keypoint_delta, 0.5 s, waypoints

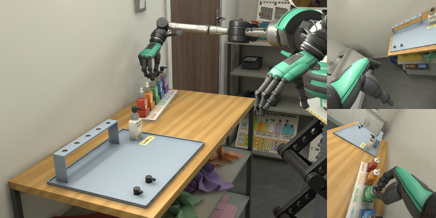R -63 499 1782, 1 100 -8, -59 -6 -81, 15, tips 14 30 124, 24 60 126, 5 61 125, -10 43 56, -22 42 51. L 272 362 981, 0 100 0, 99 0 16, 96, tips 15 12 123, 21 -106 124, 4 -106 125, -13 -107 122, -28 -104 102. Base. Camera 636, -1 34 94, 100 3 0

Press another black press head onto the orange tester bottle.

R500482499511500514491498487t501494500i500512500m501510500r500498507l501498506 L500500500 B500500500
